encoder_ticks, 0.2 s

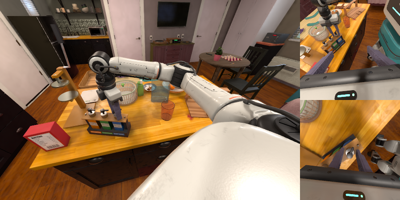R joints 83 33 -74 91 -96 102 148, 497 -162 153, 0 0 -100, -100 3 0, 45. L joints 66 61 -33 118 -57 85 -30, 368 136 340, 2 -75 -66, -100 0 -3, 128. Torso joints 387. Base. Head -42 40. Camera 133 -57 532, 57 -52 -64, -67 -74 0
2989,2429,1209,3086,958,3211,3730,45,2799,2744,1675,3385,1396,3012,1707,128,387,0,0,2048,1566,2504

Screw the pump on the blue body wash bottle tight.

2997,2428,1212,3084,964,3218,3699,45,2799,2744,1675,3386,1396,3012,1707,128,387,0,0,2048,1567,2504
